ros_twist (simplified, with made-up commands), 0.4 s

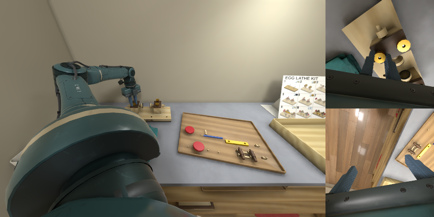R 479 -95 334, 0 0 -100, 0 100 0, 110. L 250 710 110, 0 0 -100, 97 24 0, 23. Base. Head 57 34. Camera 77 74 498, 45 69 -57, 84 -54 0

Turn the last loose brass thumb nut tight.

right_twist: {linear: {x: 0.000, y: 0.000, z: 0.000}, angular: {x: 0.00, y: 0.00, z: 0.00}}
right_gripper: {position: 0.110}
left_twist: {linear: {x: 0.000, y: 0.001, z: 0.000}, angular: {x: 0.00, y: 0.00, z: 0.00}}
left_gripper: {position: 0.036}
cmd_vel: {linear: {x: 0.000, y: 0.000}, angular: {z: 0.000}}
head: {pan: 0.00, tilt: 0.00}
